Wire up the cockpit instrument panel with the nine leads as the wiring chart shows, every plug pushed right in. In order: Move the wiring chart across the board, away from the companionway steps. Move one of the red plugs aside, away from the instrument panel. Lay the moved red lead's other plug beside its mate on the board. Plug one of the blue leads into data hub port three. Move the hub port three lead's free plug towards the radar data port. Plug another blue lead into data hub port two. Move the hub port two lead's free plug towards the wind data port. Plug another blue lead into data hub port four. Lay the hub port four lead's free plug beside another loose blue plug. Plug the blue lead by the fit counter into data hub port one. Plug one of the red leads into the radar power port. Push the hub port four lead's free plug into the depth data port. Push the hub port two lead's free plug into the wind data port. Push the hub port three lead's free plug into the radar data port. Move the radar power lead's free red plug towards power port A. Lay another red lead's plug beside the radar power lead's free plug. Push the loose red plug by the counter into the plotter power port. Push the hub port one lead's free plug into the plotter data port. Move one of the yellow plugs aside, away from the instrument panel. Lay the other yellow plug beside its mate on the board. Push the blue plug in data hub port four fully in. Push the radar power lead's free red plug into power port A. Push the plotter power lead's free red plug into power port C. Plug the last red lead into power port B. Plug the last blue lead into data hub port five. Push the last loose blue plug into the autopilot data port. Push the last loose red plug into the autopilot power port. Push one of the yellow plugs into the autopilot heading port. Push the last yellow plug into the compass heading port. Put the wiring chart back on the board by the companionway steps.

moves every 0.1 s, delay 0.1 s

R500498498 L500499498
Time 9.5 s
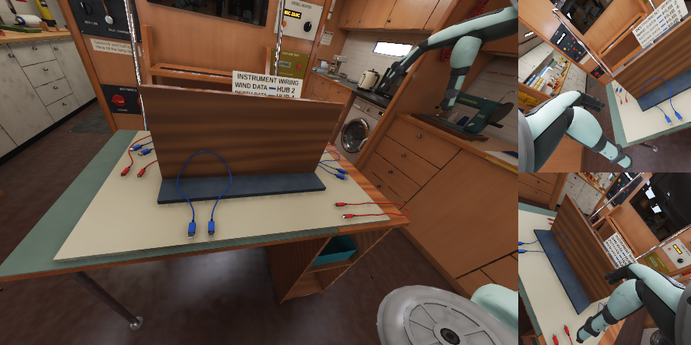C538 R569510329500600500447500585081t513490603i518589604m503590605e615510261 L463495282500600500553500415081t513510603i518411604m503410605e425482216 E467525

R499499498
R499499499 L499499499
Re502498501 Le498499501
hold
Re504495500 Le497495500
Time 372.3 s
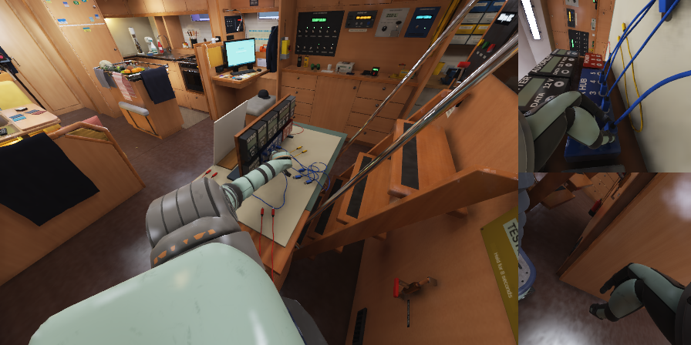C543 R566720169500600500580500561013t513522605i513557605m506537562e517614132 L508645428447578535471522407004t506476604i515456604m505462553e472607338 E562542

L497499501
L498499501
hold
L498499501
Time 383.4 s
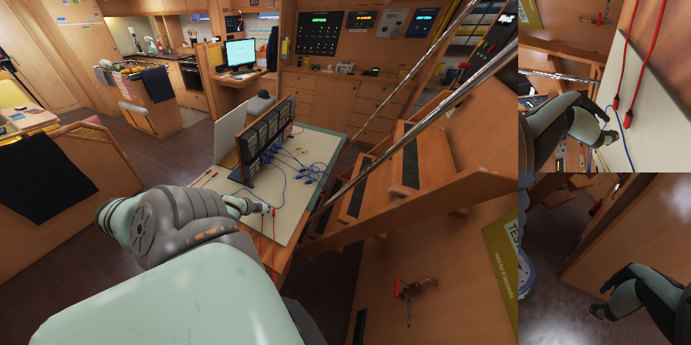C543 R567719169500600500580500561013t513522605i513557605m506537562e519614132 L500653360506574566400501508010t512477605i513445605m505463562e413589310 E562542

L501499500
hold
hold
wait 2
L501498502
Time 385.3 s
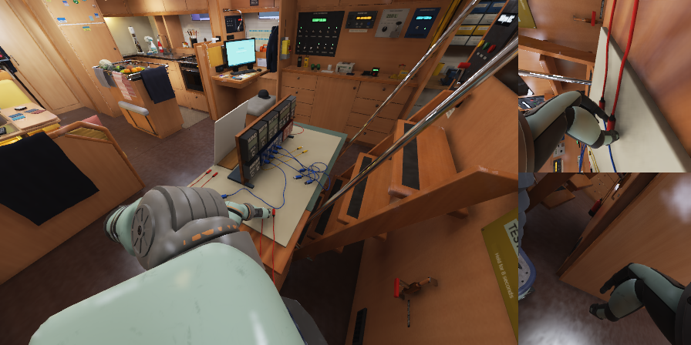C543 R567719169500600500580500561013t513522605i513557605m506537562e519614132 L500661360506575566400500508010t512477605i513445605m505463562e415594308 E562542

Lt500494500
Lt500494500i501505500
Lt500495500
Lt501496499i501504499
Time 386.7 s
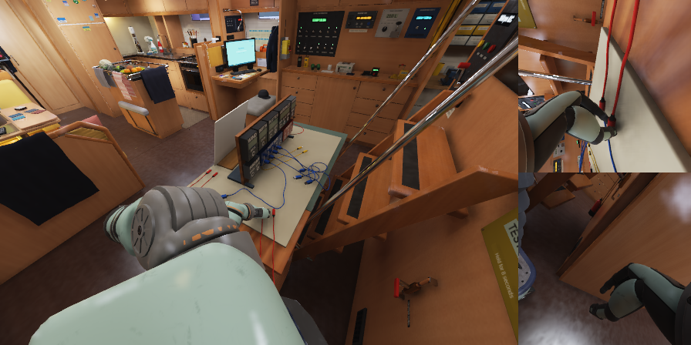C543 R567719169500600500580500561013t513522605i513557605m506537562e519614132 L500661360506575566400500508001t513470604i513450605m506463557e415594308 E562542

L500481500m500500498
L501472501m500500498
L503465504501496500500
L505461509501492500500
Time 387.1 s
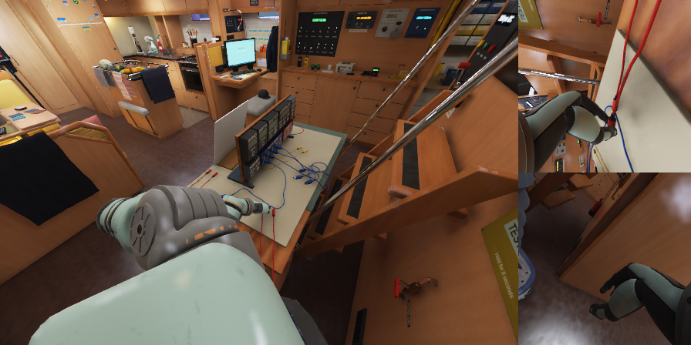C543 R567719169500600500580500561013t513522605i513557605m506537562e519614132 L500653360506575566400500508001t513470604i514450605m506463555e413589310 E562542

L509462516500485500500
L513465522500479501500
L516471528500475501500
L519478533501473500500
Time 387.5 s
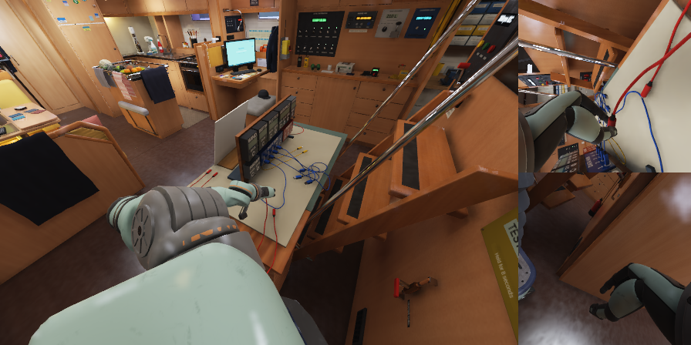C543 R567720169500600500580500561013t513522605i513557605m506537562e519614132 L504636368488575565402500482001t513470604i514451605m506463554e416591314 E562542

L520487538501473500500
L521495541500472500500
L522501541500472500500
L522506539501473501500
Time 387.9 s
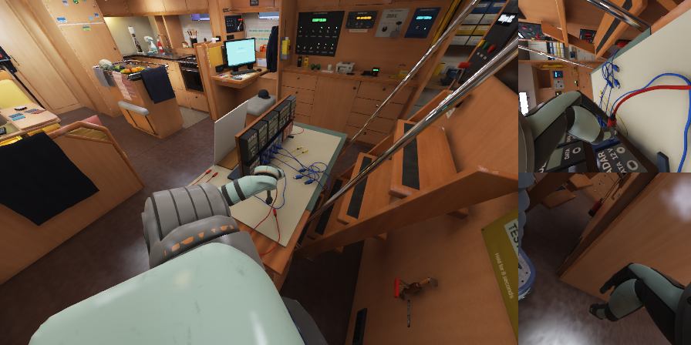C543 R567719169500600500580500561013t513522605i513557605m506537562e519614132 L511631385463575555417500444001t513470604i514451605m506463554e438609320 E562542

L519512537501474501500e561514514
L514517534500477500500
L504518528500483500500
L493518523500489500500
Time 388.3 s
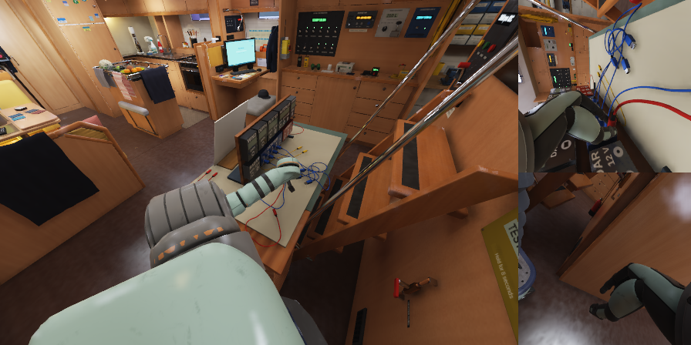C543 R567720168500600500580500561013t513522605i513557605m506537562e518614132 L516637399446575539440499420001t513470604i514451605m506463554e463616326 E562542

L484514518501495499500
L478511514
L479506511500501499500
L483502509
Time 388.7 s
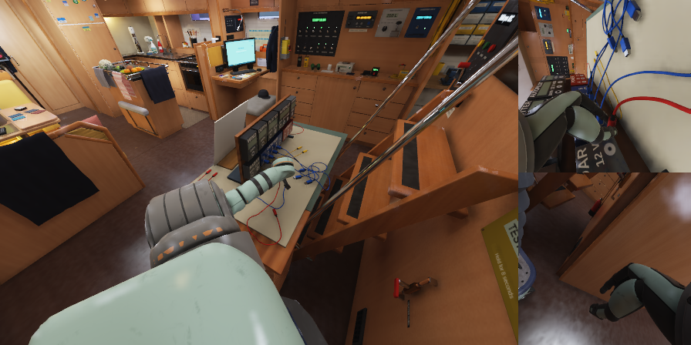C543 R567720168500600500580500561013t513522605i513557605m506537562e518614132 L510644407443575534449500414001t513470604i514451605m506463554e464614329 E562542

L489501506
L494499504
hold
hold
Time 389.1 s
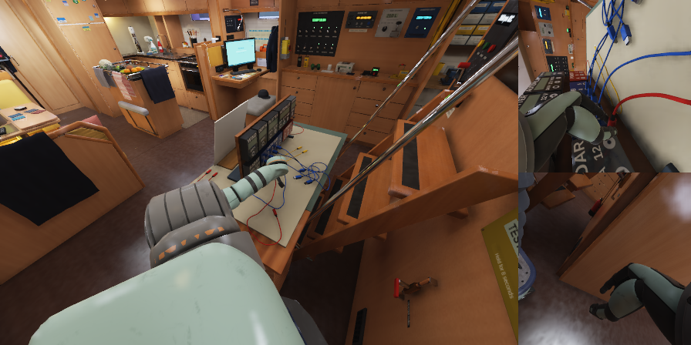C543 R567720168500600500580500561013t513522605i513557605m506537562e519614132 L505644410444575534448500414001t513470604i514451605m506463554e460612329 E562542

L500499500
hold
hold
hold
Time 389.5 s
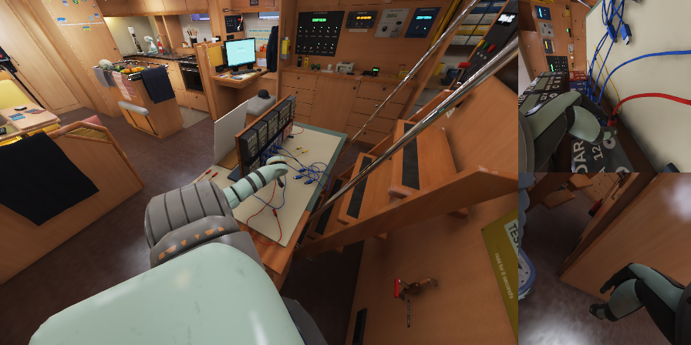C543 R567720168500600500580500561013t513522605i513557605m506537562e519614132 L505645410444575534448500414001t513470604i514451605m506463554e460612330 E562542

hold
L500498499
L500498498
hold
hold
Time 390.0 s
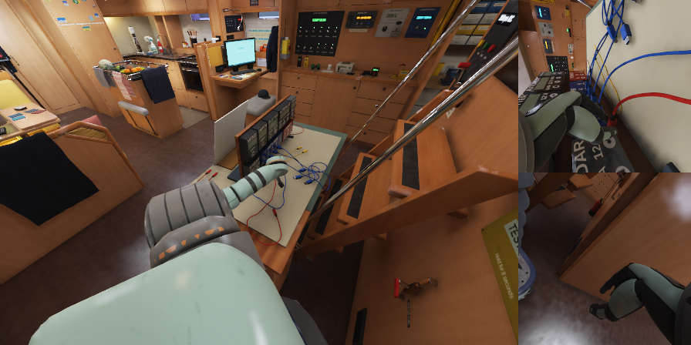C543 R567720168500600500580500561013t513522605i513557605m506537562e519614132 L505644410444575534448500414001t513470604i514451605m506463554e460612329 E562542

L500499500
hold
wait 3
L498498501t502485495i502514495m500499499
L496498502t502483493i503516493
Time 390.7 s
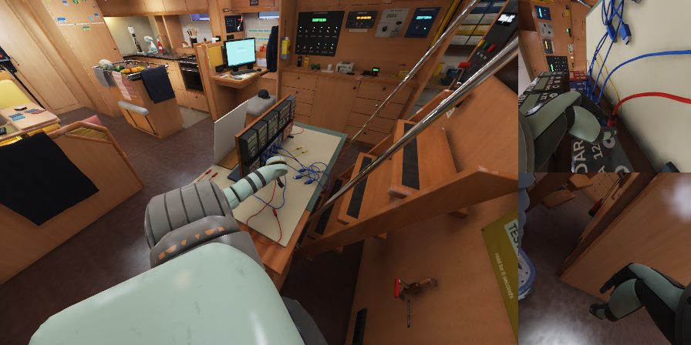C543 R567720168500600500580500561013t513522605i513557605m506537562e519614132 L504645410444575534448500414001t513470604i514451605m506463554e460612329 E562542

L494498503499499499500t502482493i503517493
L493497504
L493498504
L494498503
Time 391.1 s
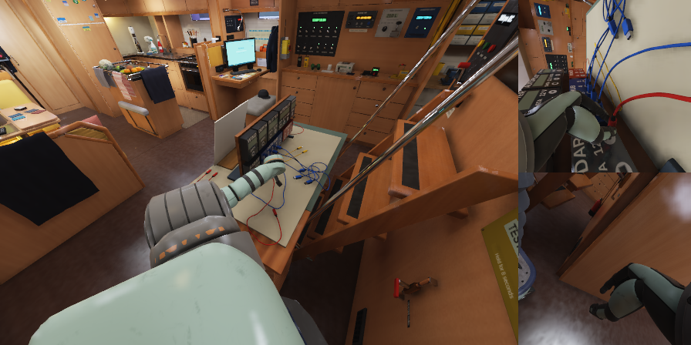C543 R567720168500600500580500561013t513522605i513557605m506537562e519614132 L502644411444576533449500414001t513470604i516451605m506462553e458612330 E562542

L496498502
L497499501
L498499501
Lt504483493
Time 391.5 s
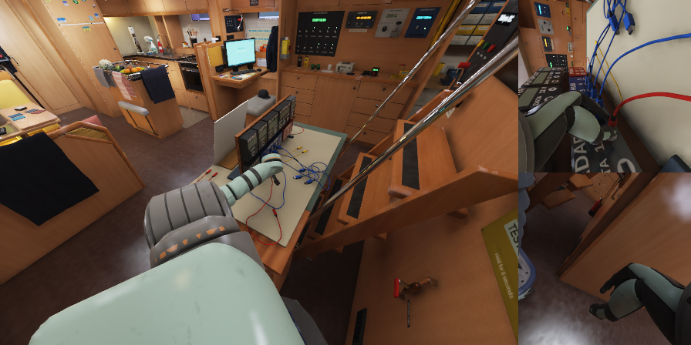C543 R567720169500600500580500561013t513522605i513557605m506537562e518614132 L500644413444576533449500414001t513470604i516451605m506462553e457611330 E562542

hold
hold
hold
hold
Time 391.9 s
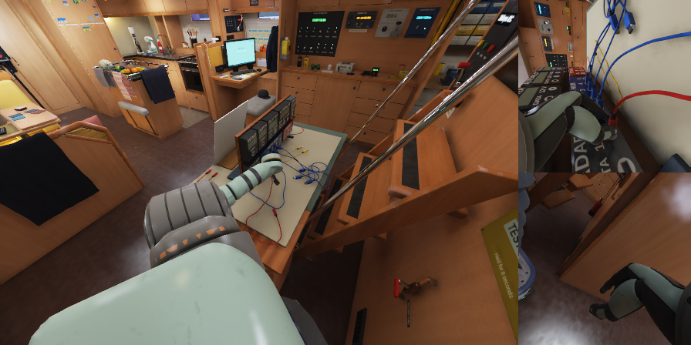C543 R567720169500600500580500561013t513522605i513557605m506537562e519614132 L500644413444576533449500414001t515470604i516451605m506462553e457611330 E562542

hold
hold
L500499500t501485495i500515494
L501499499t502486495i500514494
L503499498i501513495
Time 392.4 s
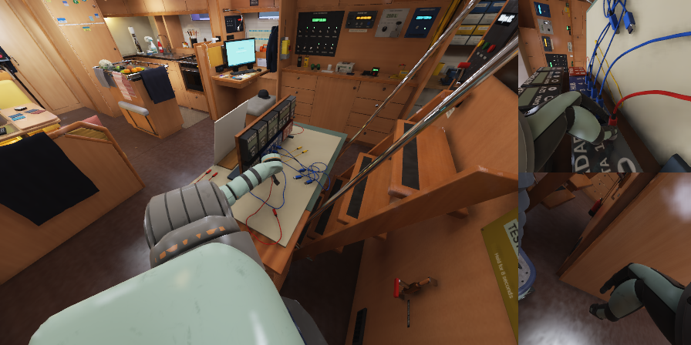C543 R567720169500600500580500561013t513522605i513557605m506537562e518614132 L500644413444576533449500414001t515470604i515451605m506462553e457611330 E562542

L505498497t502486495
L508498495t502487496i502512496e503501501
L513498492e506502500
L517498490
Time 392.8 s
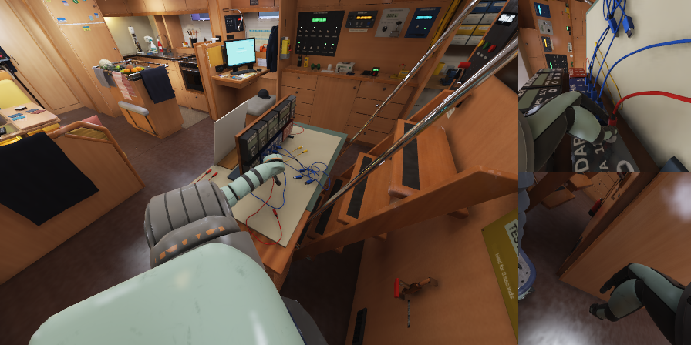C543 R567719168500600500580500561013t513522605i513557605m506537562e519614132 L502644411444576533449500414002t515470604i514451605m506462553e458611330 E562542

L520498489
L520499488
L516498490
L511499493
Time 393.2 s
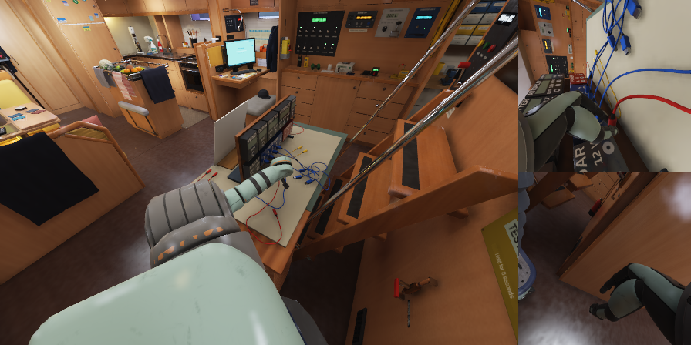C543 R567720168500600500580500561013t513522605i513557605m506537562e518614132 L510644407444576533449500414002t515470605i514451605m506462553e464614329 E562542

hold
L501498499
Lt500488496
L500499500
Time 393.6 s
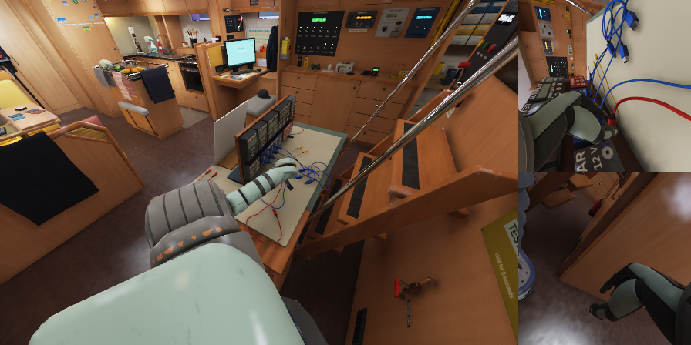C543 R567720168500600500580500561013t513522605i513557605m506537562e518614132 L513644405444576533449500414002t515470605i514451605m506462553e466615328 E562542

hold
hold
hold
hold
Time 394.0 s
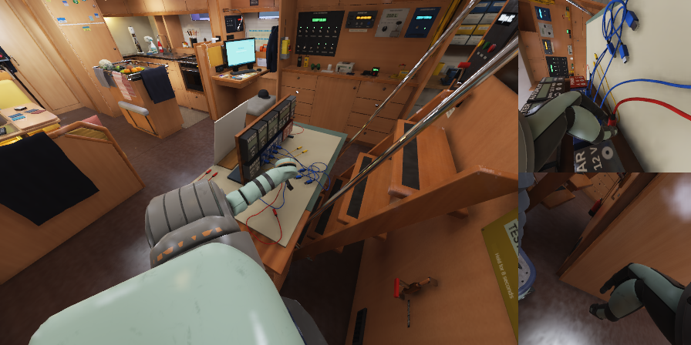C543 R567720168500600500580500561013t513522605i513557605m506537562e518614132 L513644405444576533449500414002t514470605i514450605m506462553e466615328 E562542

L499500496500504500500
L497503491500509500500
L493505486501515500500
L490508481501521500500
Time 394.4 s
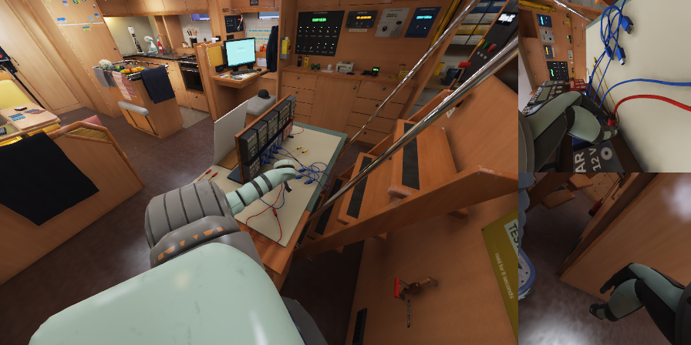C543 R567720168500600500580500561013t513522605i513557605m506537562e518614132 L513644404446576535445500416002t514470605i514450605m506462553e462615327 E562542

L490510479500523500500
L491512481500521500500
L494513487500515500500e473486499
L497514492499509500500e486491500
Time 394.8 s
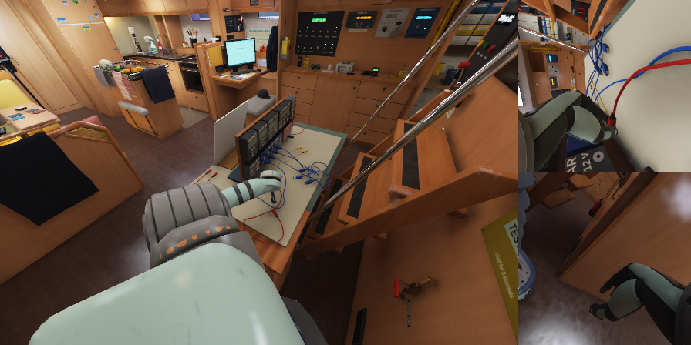C543 R567719169500600500580500561013t513522605i513557605m506537562e519614132 L509649396460575553421500439002t514470605i514450605m506462553e444610324 E562542

L499515497e496498498
L500515499e501503498
L501514500500500500500
L501512499
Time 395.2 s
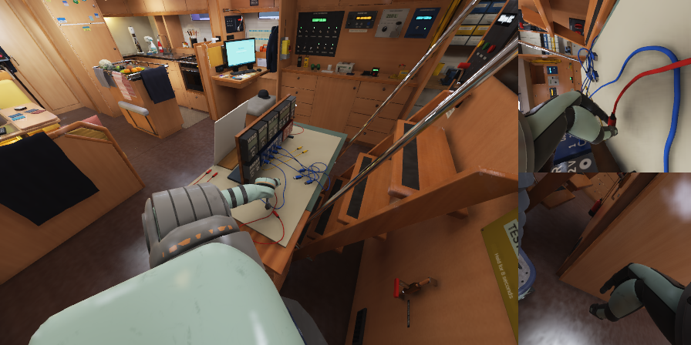C543 R567720169500600500580500561013t513522605i513557605m506537562e519614132 L508656394464576555416500446002t514470605i514450605m506462553e441608324 E562542

L500508500
L500505500
hold
hold
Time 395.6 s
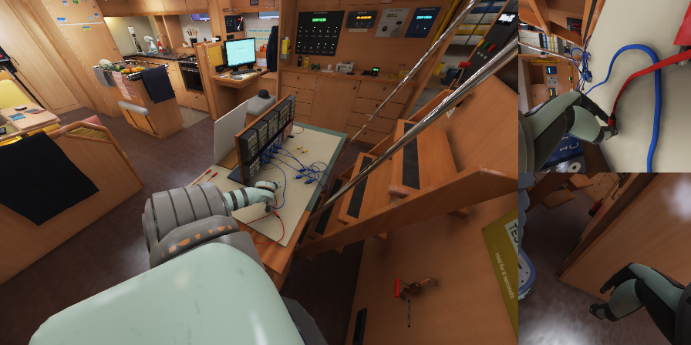C543 R567719168500600500580500561013t513522605i513557605m506537562e518614132 L508661394464575555416500446002t514470605i514450605m506462553e442609323 E562542

hold
Lt501494498i501506498
Lt501500500i500501500
Lt500501500i500499500
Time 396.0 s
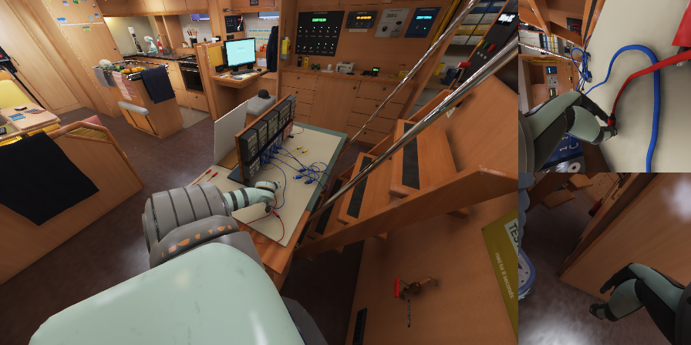C543 R567719169500600500580500561013t513522605i513557605m506537562e518614132 L508661394464575555416500446002t513470605i514450606m506462553e442609323 E562542

Lt500502500i500499500
Lt500502500i500498500
Lt500503500i500497500
Lt500505500i500495500m500502503
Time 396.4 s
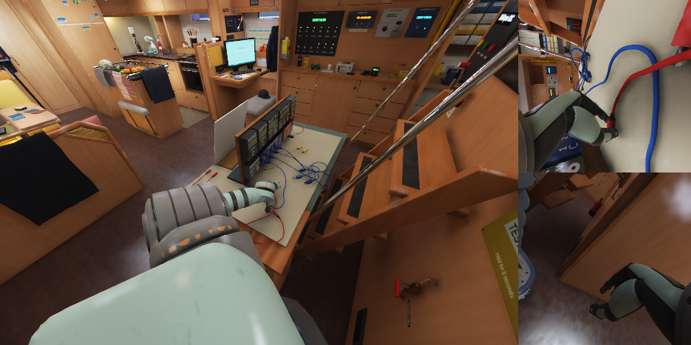C543 R567719169500600500580500561013t513522605i513557605m506537562e518614132 L508661394464576555416500446005t513473605i513448606m506462553e442609323 E562542

Lt500504500i499494500m500501503
Li499495499m500501506
Lm500500505
L501496500i500501500m500500502
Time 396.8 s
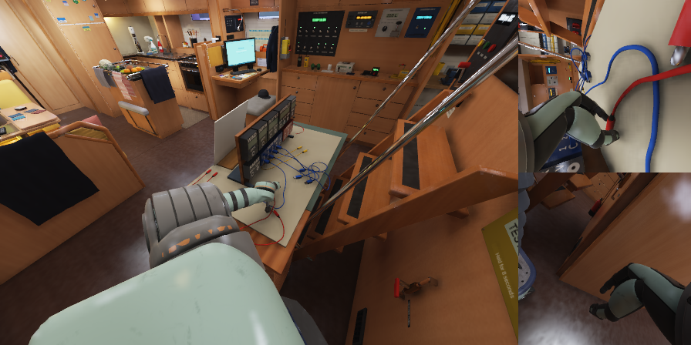C543 R567719168500600500580500561013t513522605i513557605m506537562e518614132 L508661394464576555416500446011t513477605i513442605m506463557e442609323 E562542

L501490500m500500502
L500482500
L500474500i500502500
L500469500m500500502
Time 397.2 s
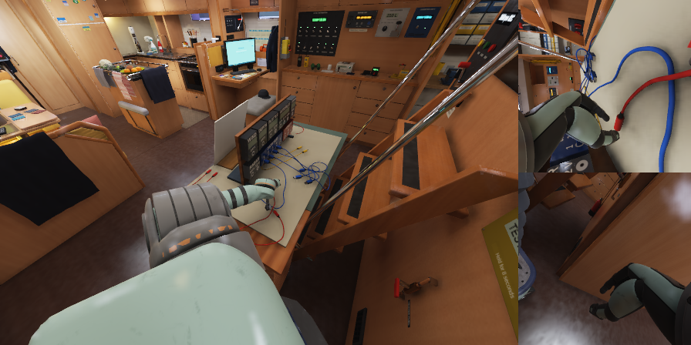C543 R567719168500600500580500561013t513522605i513557605m506537562e518614132 L508655394464576555416500446011t513477605i513443605m506464560e441608324 E562542

L500467500
L501472500
L501479500m499500501
L500487500
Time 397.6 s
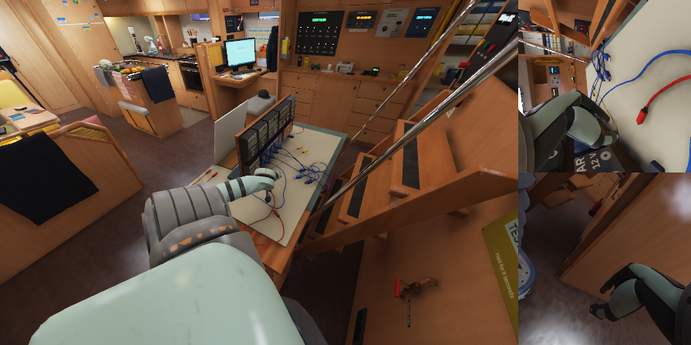C543 R567719169500600500580500561013t513522605i513557605m506537562e518614132 L508644394465576555416500446011t513477605i513444605m506464561e438605326 E562542

L500494500
hold
hold
hold
L501502500501502500500
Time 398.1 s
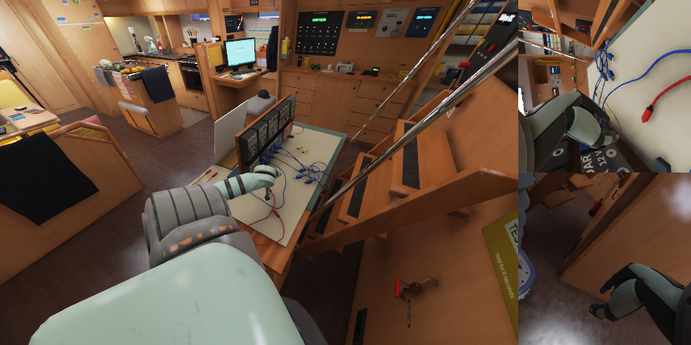C543 R567719168500600500580500561013t513522605i513557605m506537562e518614132 L508641394464576555416500446011t513477605i513444605m505464562e438604326 E562542

L502506500501503500500
L501512500501504501500
L501517500501504501500
L501518500500503500500
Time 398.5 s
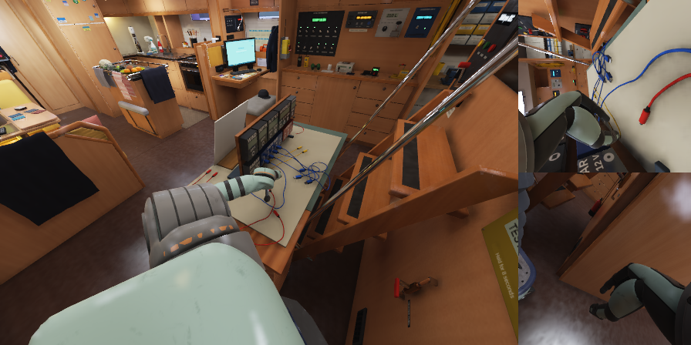C543 R567719168500600500580500561013t513522605i513557605m506537562e518614132 L508644394466575557414500449011t513477605i513445605m505464562e437604326 E562542

L501517499500502500500e501501499
L501513500
L501508500
hold
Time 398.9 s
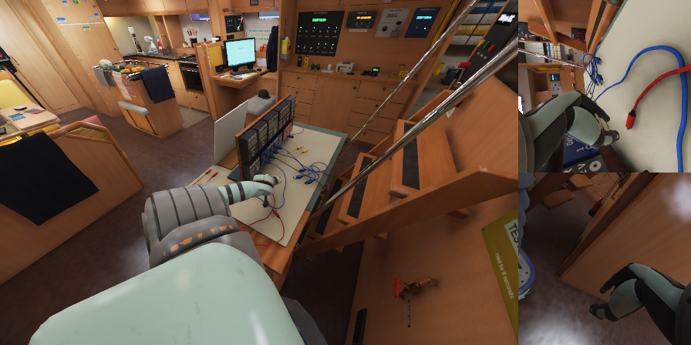C543 R567719168500600500580500561013t513522605i513557605m506537562e519614132 L509652394468574559412500452011t513477605i513445605m505464562e438605325 E562542

hold
hold
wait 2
L501505500
L501511500500501500500
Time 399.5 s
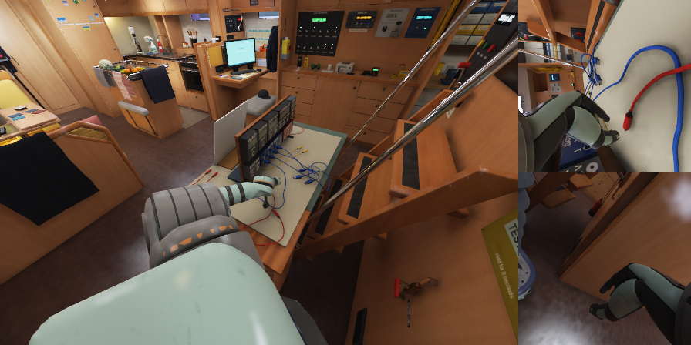C543 R567719169500600500580500561013t513522605i513557605m506537562e519614132 L509653394468574559412500452011t513477605i513445605m505464562e438605325 E562542

L501514499
L501515499
L500513500
L500508500
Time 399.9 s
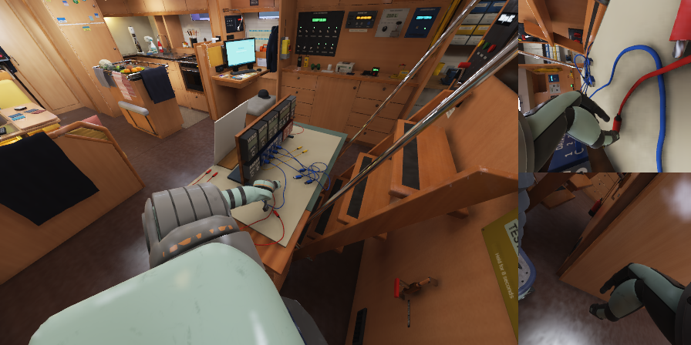C543 R567719168500600500580500561013t513522605i513557605m506537562e519614132 L509659394468574559412500453011t513477605i513445605m505464562e440608324 E562542

L500503499
L500501500
hold
L500501500
